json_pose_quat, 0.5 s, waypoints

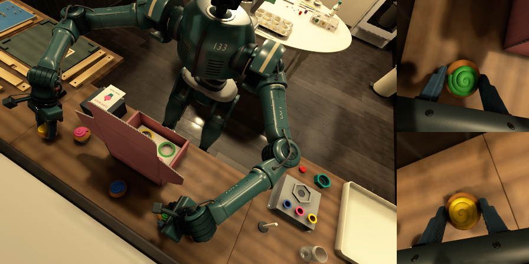R 593 -327 35, 42 -4 -90, -11 -99 -1, 53. L 594 196 33, 0 -42 -91, -100 -2 0, 53. Base. Camera 677 237 715, -51 -14 -85, -51 85 16
{"right": {"position": [0.593, -0.327, 0.035], "rotation": [0.010, 0.974, -0.055, 0.218], "gripper": 0.053}, "left": {"position": [0.594, 0.196, 0.033], "rotation": [0.152, 0.697, -0.684, 0.153], "gripper": 0.053}, "base": [0.000, 0.000, 0.000]}

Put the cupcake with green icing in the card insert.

{"right": {"position": [0.591, -0.325, 0.060], "gripper": 0.050}, "left": {"position": [0.594, 0.198, 0.059], "rotation": [0.152, 0.700, -0.680, 0.153], "gripper": 0.050}}
